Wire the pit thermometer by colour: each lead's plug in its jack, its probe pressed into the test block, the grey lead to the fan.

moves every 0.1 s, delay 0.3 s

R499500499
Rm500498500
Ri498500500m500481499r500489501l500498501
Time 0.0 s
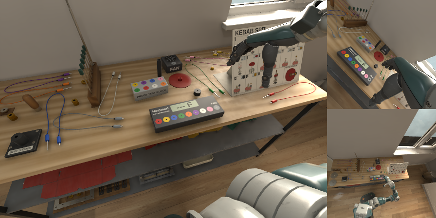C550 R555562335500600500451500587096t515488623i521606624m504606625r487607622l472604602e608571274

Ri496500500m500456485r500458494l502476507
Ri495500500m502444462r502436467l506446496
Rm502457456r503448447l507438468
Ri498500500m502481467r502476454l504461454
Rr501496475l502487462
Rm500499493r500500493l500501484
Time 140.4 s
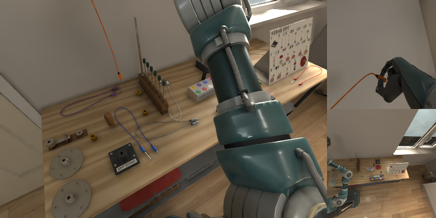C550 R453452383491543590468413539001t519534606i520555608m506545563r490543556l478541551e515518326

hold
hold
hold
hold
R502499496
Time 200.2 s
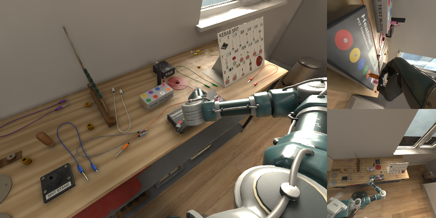C550 R544630367574558532460500592000t517538607i519554609m506544564r491540557l479540552e591564308

R501513498m500501500r500502499
R502514498
R502514497
R502515497
hold
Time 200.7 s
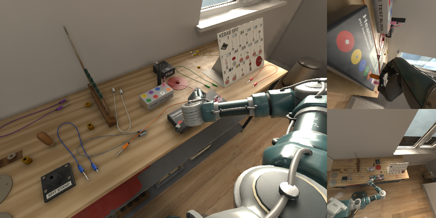C549 R544631368574558533460499592000t515539606i519554610m506545563r490542556l478541551e590565309

hold
R503516497
R503517497
R503519497
R503520497
hold
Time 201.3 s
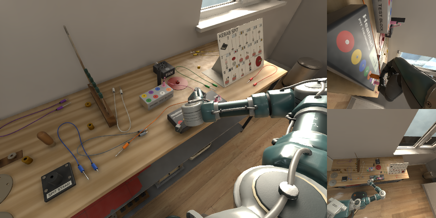C549 R544631369574558533460498592000t515539605i518555609m506545563r490543556l478541551e590565310

hold
R502521498
R503522498
R503522498497500498500
R503521499
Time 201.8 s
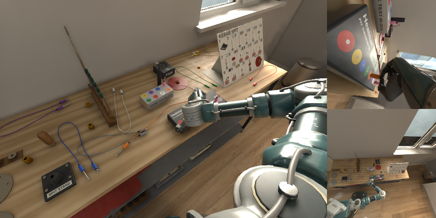C549 R544631370574558534460497592000t515540605i518556608m506545563r490543556l478541551e590566310

hold
hold
R502510499t506522485i506475481m500500501
R500501499t504509495i503488492m500499505r500499502l501499503
R500499499t502493501i499506498m500497508r500498507l501498507
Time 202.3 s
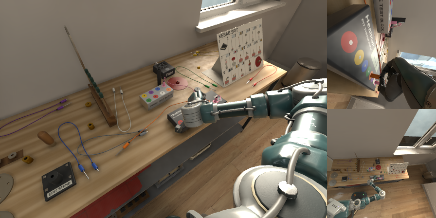C549 R544632370574558534460497592000t515539605i519556608m506545563r490543556l478541551e590566311

Rt501487501i498513499m500497507r500498506
Rt501487502i498515500m500500507
Rt500490502r500500502l500500503
R498496498i499503500r500500502
R497493499t500499500i500499500
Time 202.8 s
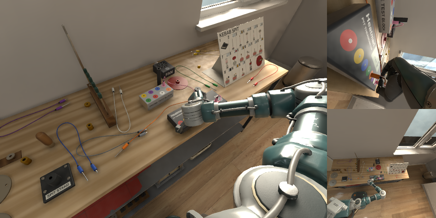C550 R544632367575558532460501592010t517529606i517566607m506542571r490541562l479539558e590565308

R497487499r500500502
R496482498
R493478496499500501500
R489476494498499503500
R482475492497498507500
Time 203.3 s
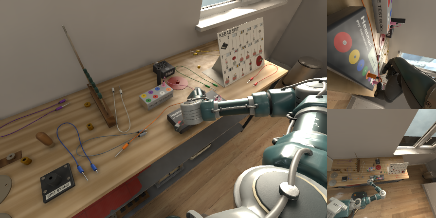C550 R543628367575558532460501592016t517525607i517568608m506544574r490541565l479539560e590565308

R476478488496497510500
R469483484493495514500
R463488480491494517500e502491500
R458494478488493520500
R454499476487492522500
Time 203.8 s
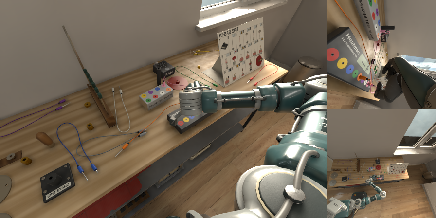C550 R535617364567567531457501590015t517525606i517568608m506544574r490541565l479539560e591562307

R453504475485491523500
R453506475485491523500
R453508475484491522500
R453510475483492522500
R454513476482492521500
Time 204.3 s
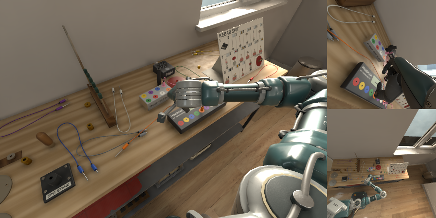C550 R509618351531593519443502582015t517525606i517568608m506544574r490541565l479539560e590560308

R455515476482492521500
R455517476481491520500
R455519476481491519500e487509511
R458521478481492518500
R461523480482493516500
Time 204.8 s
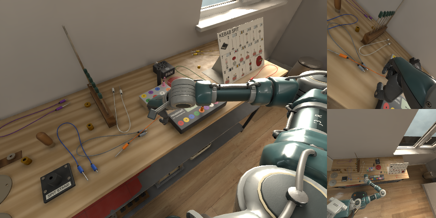C550 R487623340497600494432502573015t517525606i517568608m506544574r490541565l479539560e587563311

R468525482484494513500
R474524485488495510500
R482520489492497507500
R488516492495498505500
R495512495497499503500
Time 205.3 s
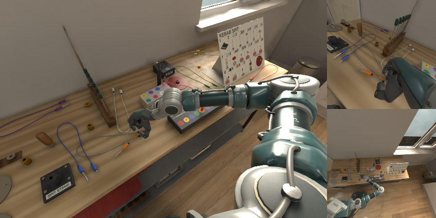C550 R467634329474589463422503563015t517525606i517568608m506544574r490541565l479539560e579569317

R498508497
R500504498
hold
hold
hold
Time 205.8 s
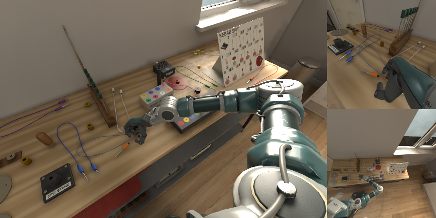C550 R462640326470584456420503560015t517525606i517568608m506544574r490541565l479539560e575574319

R496501498t500505500i500496500
R492502496501501500500t500506498i501494498m500500499l500500499
R486505493502502500500t500501500i500498500m500500501l500499500
R482507490502503500500t500501499i500497499m499500500l500500499
R482509490502502500500t501509497i502490496m500500498r500500498l500500498
R485510492502502500500t500501500i500500501m499500500r500500501l500501500
R492509495t501506498i501495498m500500499r500500499l500500499
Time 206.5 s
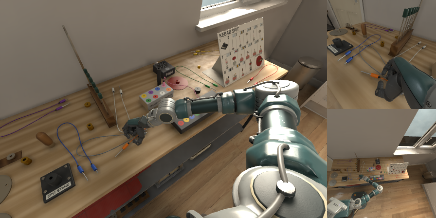C550 R460641325469585457421502561009t517530605i518564607m507544574r490541565l479539559e573576320

R496506497t500496502i499506503m500500502r500500502l500500502
R499503499e499499501
Rt500496502e499498501
hold
hold
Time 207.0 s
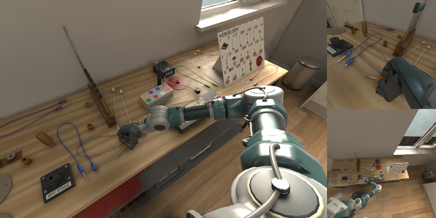C550 R454646323468586460423501564002t518534604i519560606m506543573r490541565l478539558e568581321

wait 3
R500501498
R500503498
R500504498
R499505499
R499506499
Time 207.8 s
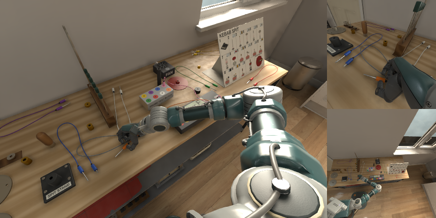C550 R454646323468586460423501564008t518530606i518564608m506544574r490541566l478539560e568581321

R499506499
R500506498
R500499498
Ri499501501
hold
